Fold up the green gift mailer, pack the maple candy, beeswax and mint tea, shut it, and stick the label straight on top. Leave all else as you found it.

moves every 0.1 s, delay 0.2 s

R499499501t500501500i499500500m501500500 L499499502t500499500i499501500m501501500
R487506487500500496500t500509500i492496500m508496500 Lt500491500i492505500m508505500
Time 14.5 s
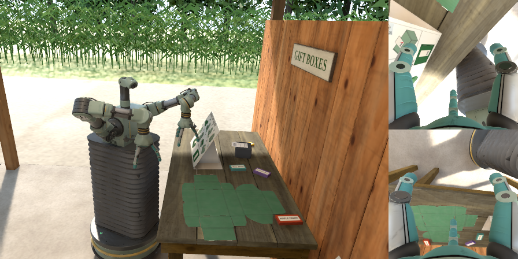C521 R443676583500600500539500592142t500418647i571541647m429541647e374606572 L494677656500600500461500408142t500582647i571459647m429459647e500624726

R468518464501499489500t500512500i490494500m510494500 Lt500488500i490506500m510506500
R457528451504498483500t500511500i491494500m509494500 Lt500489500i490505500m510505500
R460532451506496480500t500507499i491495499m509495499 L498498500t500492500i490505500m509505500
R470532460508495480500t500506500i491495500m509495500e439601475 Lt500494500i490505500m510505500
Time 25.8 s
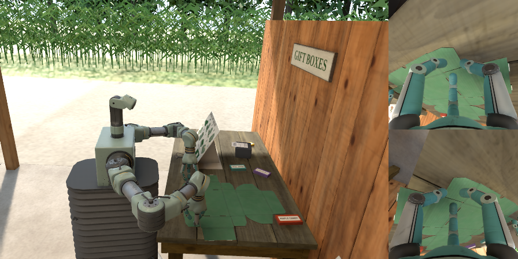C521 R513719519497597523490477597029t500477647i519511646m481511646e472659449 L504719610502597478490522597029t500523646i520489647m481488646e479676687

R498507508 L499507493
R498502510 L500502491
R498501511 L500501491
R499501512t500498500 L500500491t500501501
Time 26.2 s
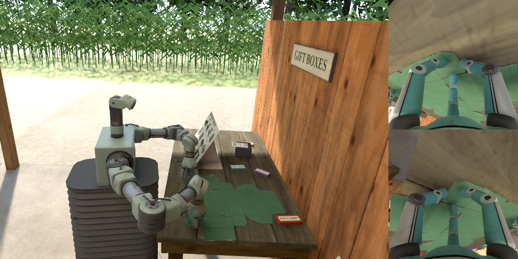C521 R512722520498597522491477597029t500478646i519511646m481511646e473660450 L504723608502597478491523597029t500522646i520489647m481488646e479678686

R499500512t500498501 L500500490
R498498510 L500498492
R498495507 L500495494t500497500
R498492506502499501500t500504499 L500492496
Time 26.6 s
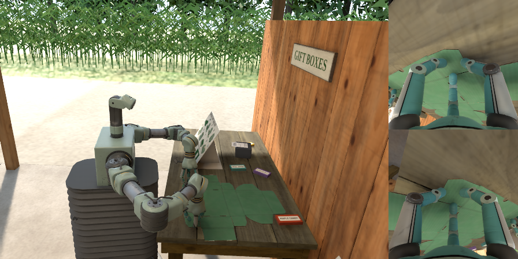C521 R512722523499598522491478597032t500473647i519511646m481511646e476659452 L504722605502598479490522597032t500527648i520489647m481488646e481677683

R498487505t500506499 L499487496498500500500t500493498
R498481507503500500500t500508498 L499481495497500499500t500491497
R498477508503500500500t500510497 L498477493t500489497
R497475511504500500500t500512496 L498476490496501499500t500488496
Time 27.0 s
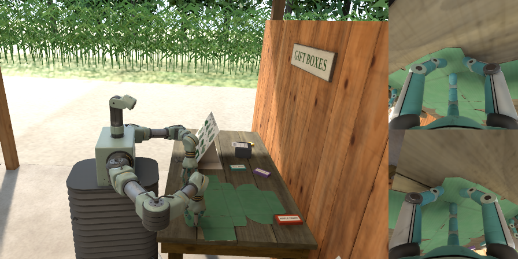C521 R512719524498597522491477597035t500469649i519511646m481511646e476659452 L505719604502598478490522597034t500530649i520489647m481488646e482676683

R498476513t500514496 L499477488496501500500t500486496
R498482512504500501500t500516495 L500483490t500485495
R498490510t500518494 L500490492497500500500t500483494
Rt500519494 Lt500482494
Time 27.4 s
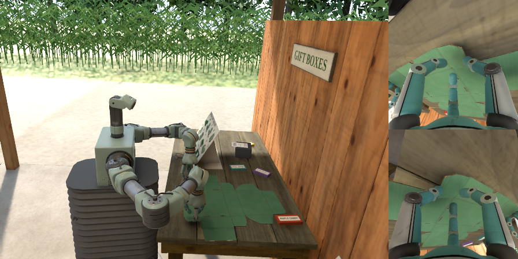C521 R512712526498597524491475596035t500469649i519511646m481511646e476656452 L504712602502597476490524597034t500530649i520489647m481488646e483672681

Rt500519494 Lt500482494
Rt500519494 Lt500483494
Rt500519494 Lt500483494
hold
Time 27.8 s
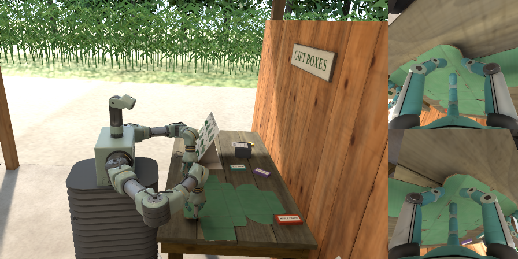C521 R512711526498597525491475596032t500473647i519511646m481511646e476655452 L504710602503597476490524596030t500525646i520489647m481488646e484671681

Rt500518493 L499504496
Rt500518493 Lt500487496
Lt500488497
Lt500489497
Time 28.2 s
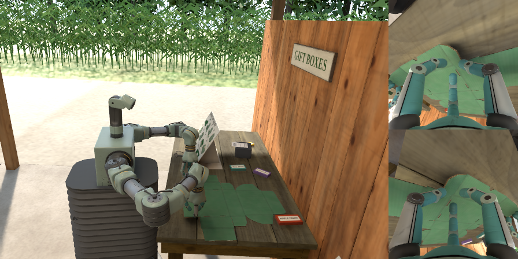C521 R512710526498597524491476597030t500477646i519511646m481511646e476655452 L504710602503597476490524596027t500520645i520489647m481488646e484671681

Lt500490497
Rt500514495 Lt500491498
Rt500513496
Lt500492498
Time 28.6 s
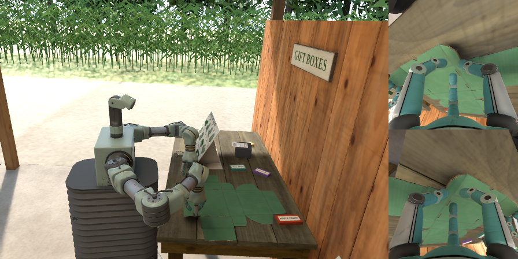C521 R512710526498597524491476597028t500480645i519511646m481511646e476655452 L504710602503597476490524596027t500520646i520489647m481488646e484671681

Rt500512497
hold
Rt500511497
Lt500490497
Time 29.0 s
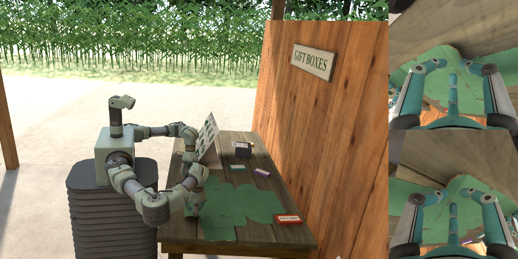C521 R512710526498597524491476597028t500479646i519511646m481511646e476655453 L504710602503597476490524596029t500523647i520489647m481488646e484671681

Rt500512497 Lt500490497
hold
Rt500512496
hold
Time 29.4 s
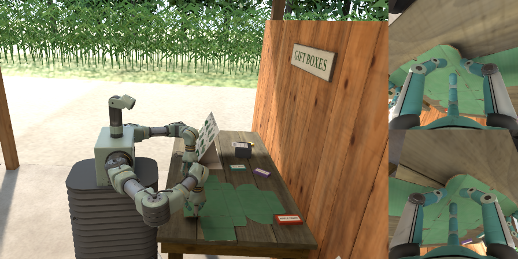C521 R512710526498597524491476597030t500477647i519511646m481511646e476655453 L504710602503597476490524597029t500523647i520489647m481488646e484671681

R498503508t500514495 L499504495497501500500t500490496
R498498512508500501500 L500500491493501500500
R498493516513499501500 L500495485489500499500
R498490522517499501500t500515494 L500491479485500499500t500488496
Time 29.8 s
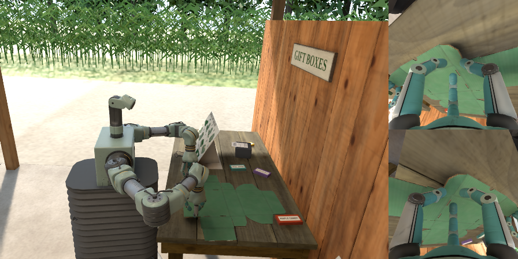C521 R512710526498597524491476597030t500476648i519511646m481511646e477655453 L504710602503597476490524596030t500524647i520489647m481488646e484671681

R498492526518499502500 L501492475483500499500
R498497527518500502500 L501497473482501500500
R498498524516500501500t500497503 L501499475483500500500t500501502
R497499522514500501500t500491505 L500500477485500499500t500508505
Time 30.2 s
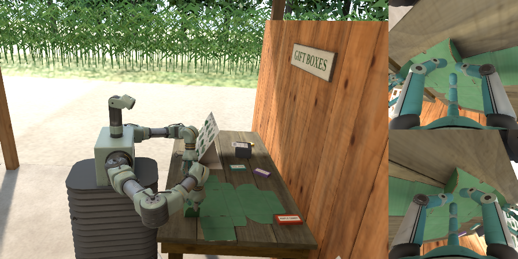C521 R511707534496592540491460591018t500494639i519511646m481511646e475657452 L505706595504592461491539592019t500508640i520489647m481488646e483676680

R497500521512500500500t500487506 L500501479487500499500t500512506
R497505522509500501500t500485507 L500505479491500499500t500514506
R497509523t500483507e510503506 L500509479494500500500t500516507
R497513524t500481507 L500513477t500517507
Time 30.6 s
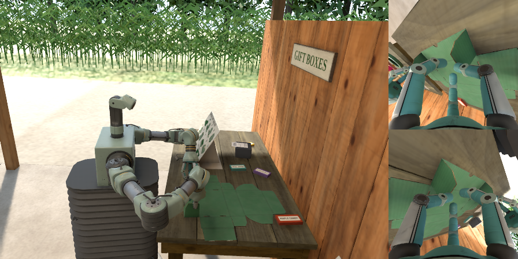C521 R511706541495585552492447585021t500490641i519511646m481511646e475659451 L506706587505585448492552585021t500511642i520489647m481488646e483684679

R497516523499500500500t500479508 L500516477500500500500t500520507
R497519521497500500500t500477508 L500519479502500500500t500522507
R497518521497500500500t500488503 L500519480503500500500
R497517518497500500500t500497501 L499517484503500500500t500505501
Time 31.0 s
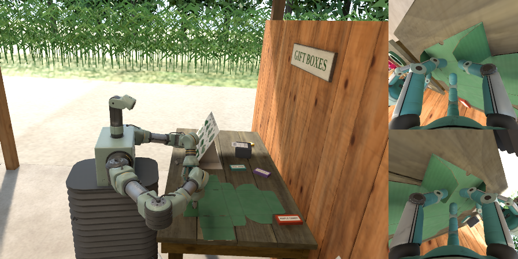C521 R510710547495584553492446584031t500474648i519511646m481511646e478659454 L507710581505585447492553584031t500525648i520489647m481488646e484687674

R497516515497500499500t500501500 L499517487503500500500t500500501
R497511510t500503499 L499512492t500497499
R498505505t500505499 L499506497t500495499
R499491493502500500500t500505498 L499491508498500500500t500494498
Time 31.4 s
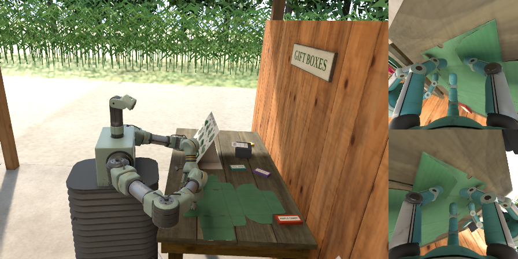C521 R510716552495586551492449586035t500469649i519511646m481511646e484661458 L507716576505586450492550586035t500532650i520489647m481488646e486689669

R500477482504500500500t500505499 L498476520496500500500t500495498
R502467470505500500500t500504499 L497467531495500499500t500496498
R502464464t500503499 L497465538t500497499
R507464462500500500500 L502465540500500500500
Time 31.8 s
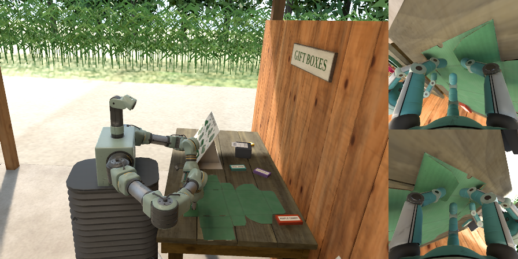C521 R510712548495585553492447584030t500476647i519511646m481511646e480660455 L507712579505585448491553585030t500525647i520489647m481488646e485688672

R516465463496500500500 L511465541504500501500
R534473465488500500500 L529473541511500501500
R552485466482500499500t500499500 L547484542518500501500
R566497468478499499500e541479532 L561497542522500501500
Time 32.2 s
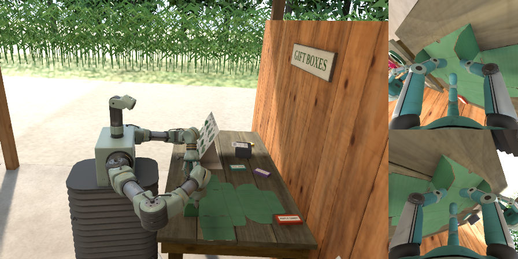C521 R515701536495586551492449586029t500478646i519511646m481511646e475657451 L509701592505586450491550586029t500523646i520489647m481488646e482679681

R573505470477500499500 L568504541523500501500
R575513475481500498500 L570513536519500501500
R574521481485500498500 L570521530514500501500
R573530488 L570530524
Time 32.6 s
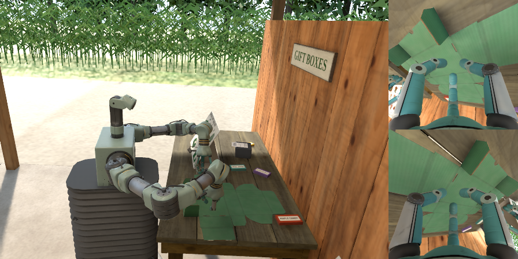C521 R537702527496595530491470595030t500477646i519511646m481511646e487651462 L529702606503596471491529595029t500523646i520489647m481488646e486664677

R571537493495500499500 L569535519
R560539497 L559537513
R546538500 L545537508
R527533502 L527533503
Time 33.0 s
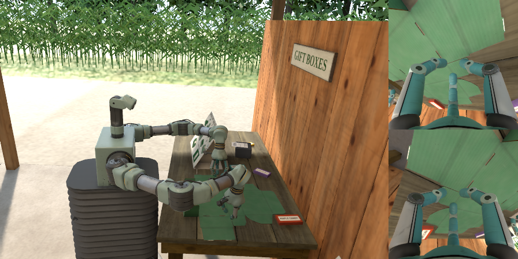C521 R560712524496597523490477597030t500477646i519511646m481511646e500655476 L551712613501597477490523597029t500523646i520489647m481488646e491663666

R512528503 L512528500
R503518506 L503519496
R499509508 L500510493
R498503511 L499504491
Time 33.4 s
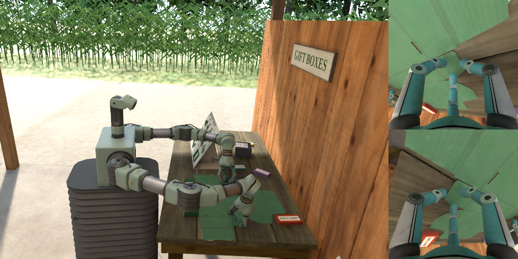C521 R567721524497597523490477597030t500477646i519511646m481511646e503660482 L558721614501597477490523597029t500523646i520489647m481488646e493666659

R498501512 L499500490
R498501512t500500501 L499500490
R498501512 L499500490
R498499510 L499498491
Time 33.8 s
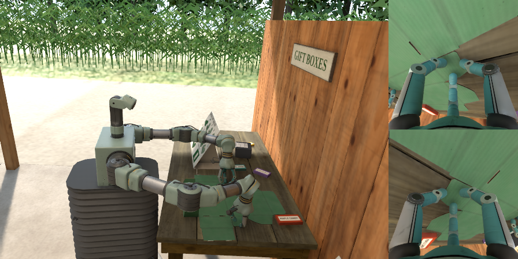C521 R567722527498597522490478597030t500476646i519511646m481511646e504661483 L558722612502597478490522597030t500524646i520489647m481488646e494668657

R498496509 L499495493
R498492507 L499491495
R498488507502500500500t500505499 L499487495498500500500t500494499
R498482507503500500500t500507498 L498481494t500492498
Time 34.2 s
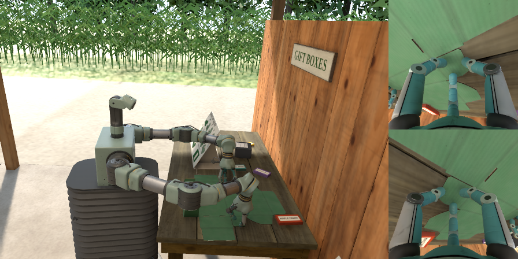C521 R567721529498598522490478597033t500472648i519511646m481511646e505661484 L559721610502598478490522597033t500529648i520489647m481488646e495667655

R497477509t500509497 L497477493497500499500t500490498
R497475512504500500500t500510497 L497475490496500499500t500489497
R497476515504500500500t500512496 L497476488495500499500t500487496
R498482514504499501500t500513496e504491509 L497483488496500500500t500486496
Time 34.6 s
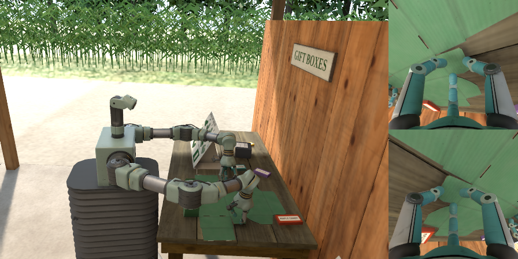C521 R567717529498597523491477597034t500471649i519511646m481511646e504659484 L559717609502597477490523597034t500530649i520489647m481488646e495665655

Rt500514495 Lt500485495
R498496509t500515495 Lt500485495
Rt500515495 Lt500486495
R498501507502500500500t500514495 Lt500487495
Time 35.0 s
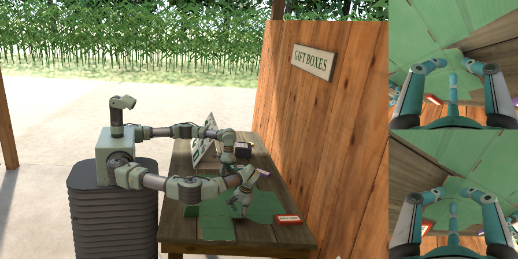C521 R566711531498597525490475596032t500473647i519511646m481511646e505655485 L559711607503597475490525596031t500525647i520489647m481488646e495661654

Rt500513495
Lt500488496
Rt500512496
hold
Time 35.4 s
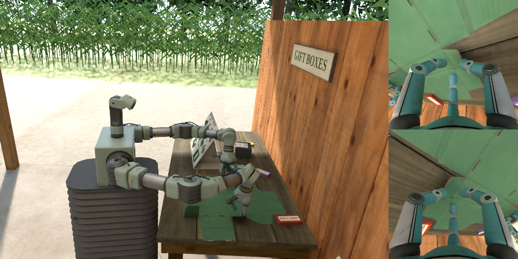C521 R566710531498597525491475596029t500477646i519511646m481511646e505655485 L559710607503597476490525596029t500522646i520489647m481488646e495661654

Lt500491497
Rt500509497 Lt500491498
Rt500509498 Lt500492498
R498501510505500501500t500508498 L498501491495501501500t500492498
